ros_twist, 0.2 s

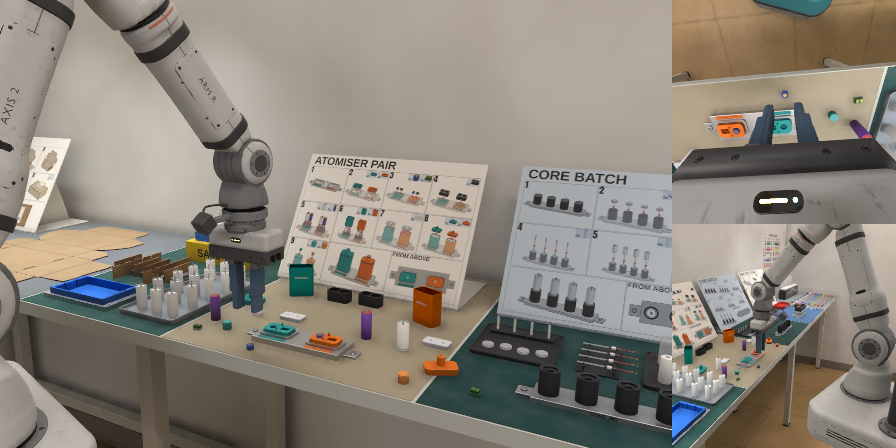R 471 46 882, 0 0 -100, -29 96 0, 25. Base. Camera -61 -696 1208, 68 70 -21, 72 -70 0

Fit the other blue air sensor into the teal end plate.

twist: {linear: {x: 0.005, y: 0.004, z: -0.168}, angular: {x: 0.00, y: 0.00, z: 0.00}}
gripper: {position: 0.025}
cmd_vel: {linear: {x: 0.000, y: 0.000}, angular: {z: 0.00}}
